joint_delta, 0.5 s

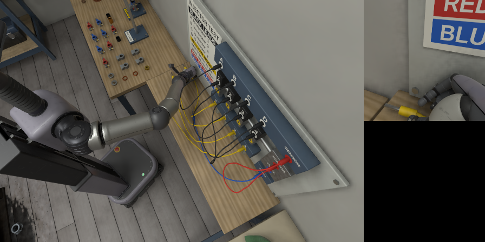R joints 77 33 71 65 31 14 -54, 685 -96 827, 29 63 -72, 91 -42 0, 9, tips 12 24 104, 13 55 105, 6 37 62, -8 34 55. Torso joints 777. Base. Camera 174 -617 1819, 24 31 -92, 66 -75 -8

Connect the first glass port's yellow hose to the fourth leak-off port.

R467448505422488482509497t500504499i501496499m500500500r500500500
